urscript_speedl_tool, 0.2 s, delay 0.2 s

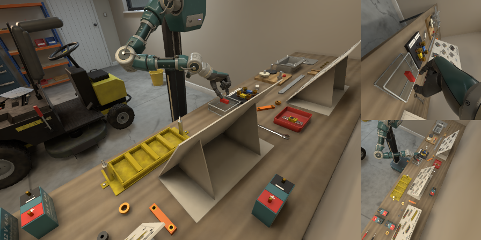R 192 399 756, 38 82 -43, 75 0 66, 20, tips 15 23 124, 15 71 125, 6 44 74, -10 40 66, -21 39 59. Base. Camera 488, -5 58 81, 100 8 0

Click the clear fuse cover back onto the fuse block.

speedl(in_tool([0.042, 0.005, 0.053, 0.07, 0.00, 0.11]), a=5)
rq_move(203)
set_thumb([0.000, 0.000, 0.000])
set_index([0.000, 0.000, 0.000])
set_middle([0.000, 0.000, 0.000])
set_ring([0.000, 0.000, 0.000])
set_little([0.000, 0.000, 0.000])
set_base([0.000, 0.000, 0.00])
